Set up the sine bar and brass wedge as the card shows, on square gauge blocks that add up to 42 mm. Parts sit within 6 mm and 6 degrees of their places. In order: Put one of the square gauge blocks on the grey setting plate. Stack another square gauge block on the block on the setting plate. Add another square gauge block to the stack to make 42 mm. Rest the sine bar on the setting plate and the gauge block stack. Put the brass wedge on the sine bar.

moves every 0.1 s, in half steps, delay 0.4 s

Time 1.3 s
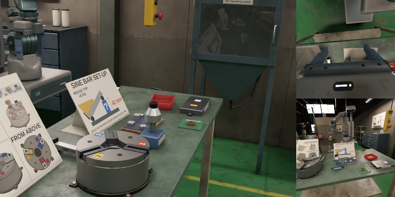C517 R393564579500600500534500594110e356466649

hold
B505500500
B518500500
B535500500
B548500500
B550500499
B541500499
B524500500
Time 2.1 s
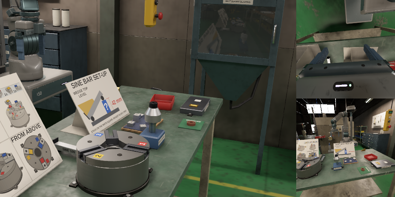C517 R398564577500600500534500594110e362466647

hold
hold
hold
hold
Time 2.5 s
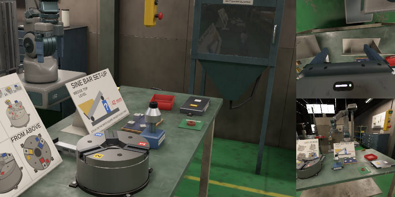C517 R415564571500600500534500594110e378466641

hold
hold
R521500506500498500460
R548502514501496498460
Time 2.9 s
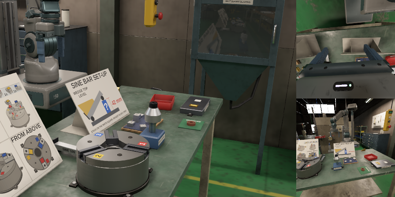C517 R414564571500600500534500594110e378466641

R581514522499490498460
R600528527497484495465
R611540528498480493500
R610546530498480491500
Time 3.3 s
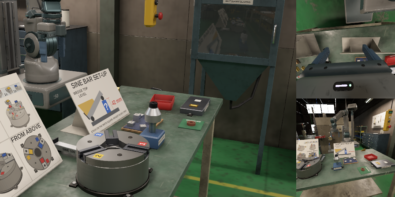C517 R419564573500600500532500595072e379466641

R610548530498478491500
R610550530500478494500
R608552530500478494500
R606556529500478492500
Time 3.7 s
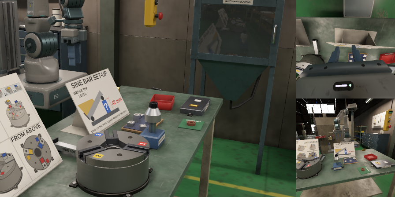C517 R440571578504600499521500598037e389467636

R606556529498478491500
R606558529500478492500
R606560529500478492500
R602562528500480492500
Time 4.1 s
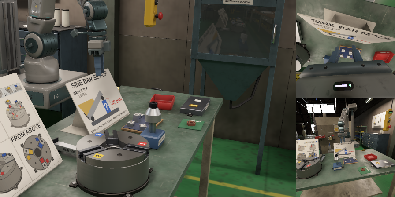C517 R461582584509600499505500600037e404469631

R600566527500480492500
R597570526500478492500
R585570523502480492500
R570566518502486494500
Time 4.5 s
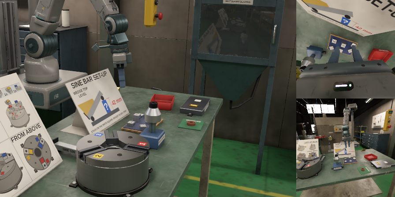C517 R483594590513599501491500600037e422476626

R547556512501492496500
R526542505
R508522502499498498500
hold
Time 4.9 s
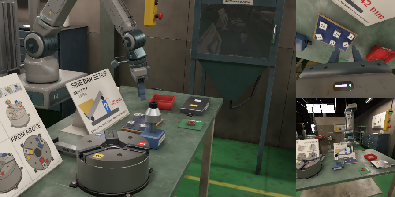C517 R500608595517598504478500597037e437485621

hold
hold
hold
hold
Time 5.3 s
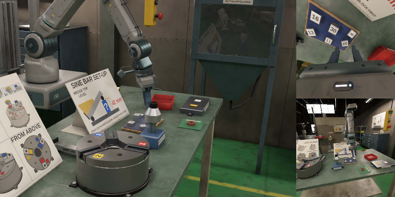C517 R503613596518598504476500597037e441489619

R502518499500498500500
R505536497500494500500
R505546497
R503540497501496498500
R500530500
R498522499
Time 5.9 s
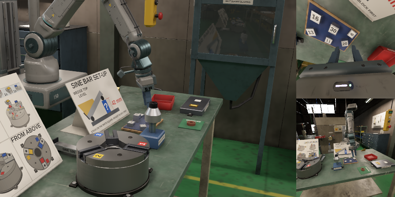C517 R503614596519598504475501597037e442489619

hold
hold
hold
hold
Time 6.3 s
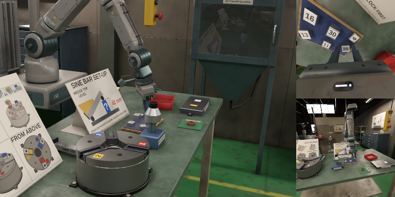C517 R504623595519598505472500596037e446495614

R502500501500500500463
hold
R500500500
hold
R500496500
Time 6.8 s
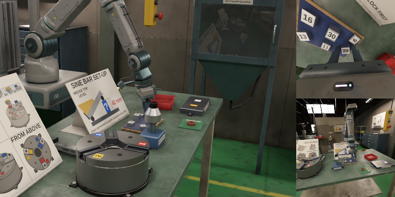C517 R504624596519598505472500596037e446495614

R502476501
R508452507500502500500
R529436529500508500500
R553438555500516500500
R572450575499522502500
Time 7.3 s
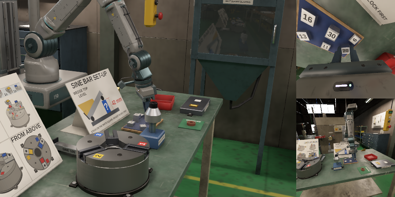C517 R504622596519598505472500596023e445494615

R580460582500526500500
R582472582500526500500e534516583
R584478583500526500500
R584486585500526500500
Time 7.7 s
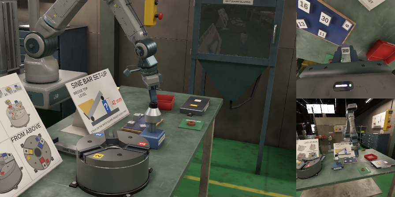C517 R511612603519598504480500598023e444490622

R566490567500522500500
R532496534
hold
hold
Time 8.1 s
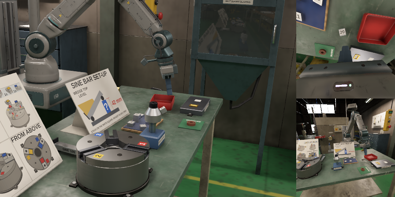C517 R530606622519598500500500600000e452494642

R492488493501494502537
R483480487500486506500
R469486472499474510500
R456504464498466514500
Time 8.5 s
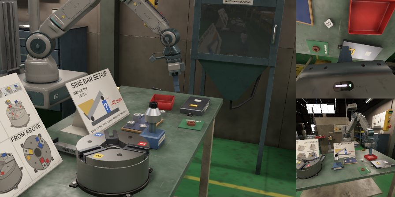C517 R534605626519598499505500600000e454497646

R452520459499464516500
R453528461498464514500
R460534465498466514500
R468538474497470512500
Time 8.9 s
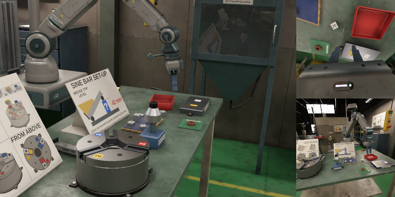C517 R528603622512599501490500599037e452494641

R480534482497478510500
R488528490498486506500
R495516496
hold
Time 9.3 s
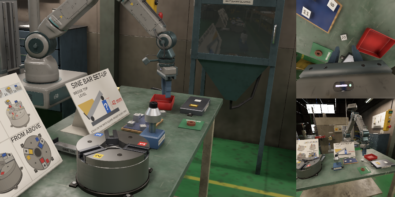C517 R521608615504600501469500595037e453495637

hold
hold
R500522500
R501546498
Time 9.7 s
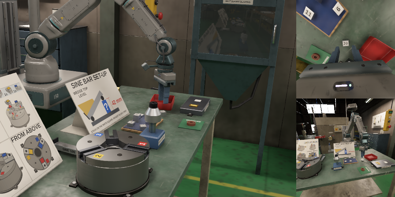C517 R519614614500600500461500592037e455498634

R501560498
R501556498
R500542500
R500528500
